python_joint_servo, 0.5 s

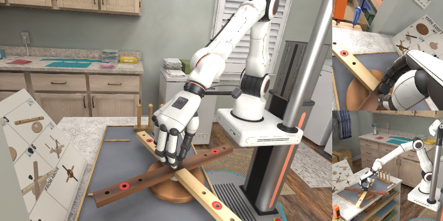R joints -39 16 108 -8 22 -2, 541 411 96, 1 0 -100, 79 61 1, 28, tips 21 38 177, 34 89 178, 9 86 179, -14 57 94, -30 55 85. Torso joints 483. Camera 672 878 448, -17 -91 -39, -98 16 6
arm.servo_j([-0.678, 0.271, 1.890, -0.143, 0.378, -0.038])
arm.gripper.move(0.028)
arm.move_thumb(0.021, 0.038, 0.177)
arm.move_index(0.034, 0.089, 0.178)
arm.move_middle(0.009, 0.086, 0.179)
arm.move_ring(-0.014, 0.057, 0.094)
arm.move_little(-0.030, 0.055, 0.085)
torso.move(0.483)

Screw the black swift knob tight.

arm.servo_j([-0.747, 0.274, 1.886, -0.660, 0.478, 0.661])
arm.gripper.move(0.008)
arm.move_thumb(0.024, 0.067, 0.169)
arm.move_index(0.032, 0.074, 0.174)
arm.move_middle(0.008, 0.073, 0.172)
arm.move_ring(-0.014, 0.057, 0.088)
arm.move_little(-0.029, 0.057, 0.079)
